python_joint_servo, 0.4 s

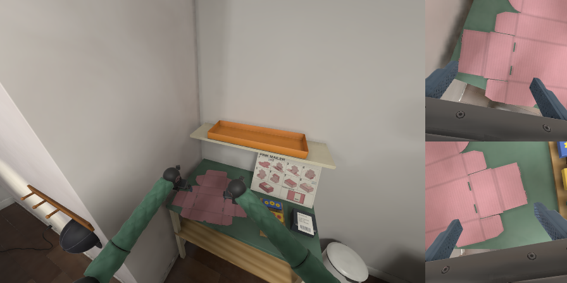R joints 24 20 -40 108 12 -96 52, 738 -84 175, 42 -7 -91, -17 -99 0, 110. L joints 19 24 -20 103 24 -87 15, 799 250 174, 42 -8 -91, -18 -98 0, 110. Torso joints 925. Base. Camera 154 8 909, 86 6 -51, 7 -100 0
right.servo_j([0.419, 0.356, -0.706, 1.889, 0.203, -1.681, 0.912])
right.gripper.move(0.110)
left.servo_j([0.334, 0.427, -0.356, 1.804, 0.426, -1.514, 0.254])
left.gripper.move(0.110)
torso.move(0.925)
base.move(0.000, 0.000, 0.000)

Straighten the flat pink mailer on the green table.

right.servo_j([0.476, 0.333, -0.690, 1.760, 0.285, -1.660, 0.855])
right.gripper.move(0.070)
left.servo_j([0.341, 0.427, -0.359, 1.772, 0.442, -1.563, 0.259])
left.gripper.move(0.070)
